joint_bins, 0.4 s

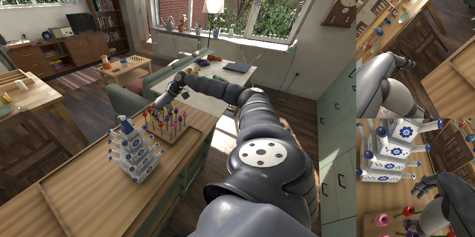R joints 57 68 -58 81 110 -68 -60, 536 -389 219, 0 0 -100, 45 89 0, 46, tips 15 17 124, 23 78 125, 6 77 125, -10 41 66, -22 39 59. L joints 81 58 -47 110 69 -98 41, 534 295 454, 0 0 -100, -100 0 0, 96, tips 15 12 123, 21 -106 124, 4 -106 125, -13 -107 122, -28 -104 102. Torso joints 830. Base. Head -46 43. Camera 108 -60 707, 51 -52 -68, -72 -70 0

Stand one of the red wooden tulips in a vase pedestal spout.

134 105 118 94 127 125 104 122 128 128 128 128 128 128 128 128 128 128 128 128 128 128 128 128 128 128 128 128 128 128 255 128 128 128 128 128 128 128 128 128 128 128 128 128 128 128 128 128 128 128 128 128
